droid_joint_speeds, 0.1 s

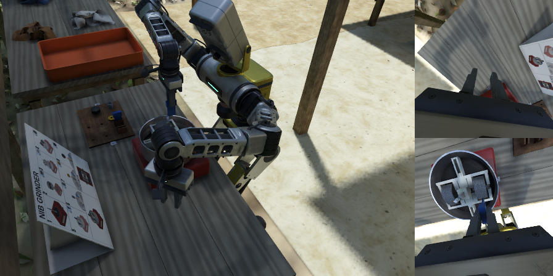R joints 140 16 -102 105 -42 83 86, 296 -2 265, 0 0 -100, -8 -100 0, 13. L joints 127 47 -112 57 -73 108 -137, 500 410 281, 0 0 -100, 58 -82 0, 30. Torso joints 279. Base. Camera 709 898 990, -40 -62 -68, -86 52 3

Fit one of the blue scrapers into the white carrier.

[0.02, -0.47, 0.12, -0.07, 0.07, -0.24, 0.33, 0.94, 0.00, -0.01, 0.00, 0.00, 0.00, 0.00, 0.00, 0.72, 0.000, 0.000, 0.000, 0.00]
